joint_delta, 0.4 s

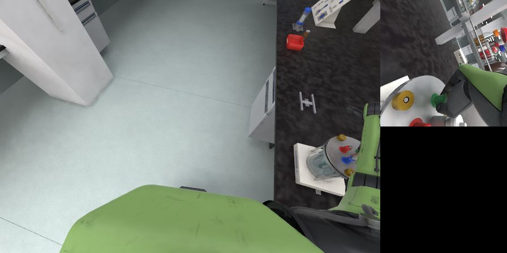R joints 27 50 60 -92 46, 399 -672 1039, -42 -7 -91, 17 -98 0, 7, tips 15 31 124, 16 59 126, 6 45 62, -10 43 56. Torso joints 851. Base. Camera 115 8 1589, 48 6 -87, 13 -99 0

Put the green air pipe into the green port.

R498498497507499493t501515495i502485494m500500500r500500500 B500500500
